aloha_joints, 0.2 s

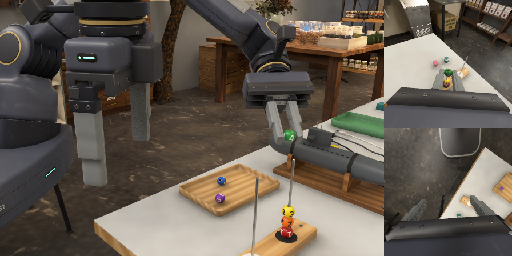R joints -15 20 -3 98 -20 67 21, 444 -179 240, 0 0 -100, 0 100 0, 110. L joints -7 49 -15 77 60 56 66, 625 56 187, 25 -80 -55, -96 -29 -1, 19. Torso joints 524. Camera 605 -528 396, -22 92 -33, 97 23 0
[-0.118, 0.858, -0.259, 1.340, 1.040, 0.979, 1.152, 0.18, -0.261, 0.351, -0.049, 1.714, -0.353, 1.178, 0.367, 1.00, 0.524]

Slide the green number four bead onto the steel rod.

[-0.110, 0.890, -0.213, 1.334, 1.106, 0.945, 1.121, 0.14, -0.261, 0.350, -0.049, 1.713, -0.353, 1.179, 0.367, 1.00, 0.524]
